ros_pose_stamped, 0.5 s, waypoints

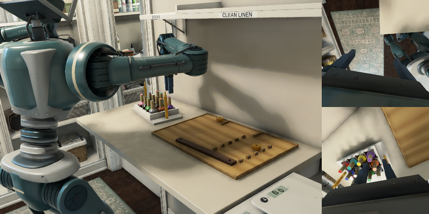R 491 -189 132, 1 2 -100, -67 -74 -2, 40. L 290 282 231, 0 0 -100, -64 -77 0, 110. Base. Camera -594 -876 483, 78 53 -32, 54 -84 -8
right_pose: {position: {x: 0.4910, y: -0.1890, z: 0.1324}, orientation: {x: -0.933, y: 0.360, z: 0.001, w: 0.011}}
right_gripper: {position: 0.0400}
left_pose: {position: {x: 0.2899, y: 0.2819, z: 0.2308}, orientation: {x: -0.941, y: 0.338, z: 0.000, w: 0.001}}
left_gripper: {position: 0.1100}
base: {forward: 0.0000, left: 0.0000, turn_left: 0.000}

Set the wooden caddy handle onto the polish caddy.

right_pose: {position: {x: 0.4186, y: -0.2601, z: 0.1772}, orientation: {x: -0.998, y: 0.069, z: 0.001, w: 0.004}}
left_pose: {position: {x: 0.2900, y: 0.2819, z: 0.2309}, orientation: {x: -0.941, y: 0.338, z: 0.000, w: 0.001}}
